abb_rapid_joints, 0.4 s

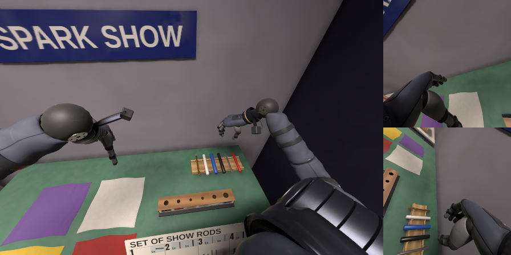R joints -5 53 30 116 74 -87 -29, 431 -431 1111, 11 -9 -99, 81 58 3, 40, tips 15 19 124, 21 73 125, 4 74 125, -12 74 122, -28 77 109. L joints 89 28 -76 113 57 -97 79, 518 48 1204, 0 0 -100, -100 0 0, 96, tips 15 12 123, 21 -106 124, 4 -106 125, -13 -107 122, -28 -104 102. Torso joints 830. Base. Head -30 40. Camera 124 -43 1551, 66 -39 -64, -50 -86 0
T_ROB_R: MoveAbsJ [-4.7,52.6,30.3,116.2,74.3,-86.6,-29.2], vmax, fine, tool0;
T_ROB_R: g_MoveTo 39.7;
T_ROB_R: Set_thumb [15.1,18.8,124.3];
T_ROB_R: Set_index [20.9,72.6,125.2];
T_ROB_R: Set_middle [4.1,74.3,125.1];
T_ROB_R: Set_ring [-12.4,74.3,121.8];
T_ROB_R: Set_little [-27.6,76.6,109.5];
T_ROB_L: MoveAbsJ [89.1,28.0,-76.2,113.3,57.4,-97.5,79.0], vmax, fine, tool0;
T_ROB_L: g_MoveTo 96.0;
T_ROB_L: Set_thumb [15.1,12.0,123.1];
T_ROB_L: Set_index [21.1,-105.7,124.2];
T_ROB_L: Set_middle [4.0,-106.2,125.3];
T_ROB_L: Set_ring [-12.5,-106.9,121.6];
T_ROB_L: Set_little [-28.1,-104.4,102.2];
Set_torso [829.6];
Set_base [0.0,0.0,0.0];
Set_head [-30.3,40.0];

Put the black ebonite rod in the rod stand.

T_ROB_R: MoveAbsJ [-9.7,48.8,29.6,111.1,77.6,-83.2,-51.2], vmax, fine, tool0;
T_ROB_R: g_MoveTo 38.5;
T_ROB_R: Set_thumb [15.1,19.9,124.0];
T_ROB_R: Set_index [20.9,73.3,124.9];
T_ROB_R: Set_middle [4.1,73.6,125.9];
T_ROB_R: Set_ring [-12.5,73.4,121.8];
T_ROB_R: Set_little [-27.5,75.8,109.6];
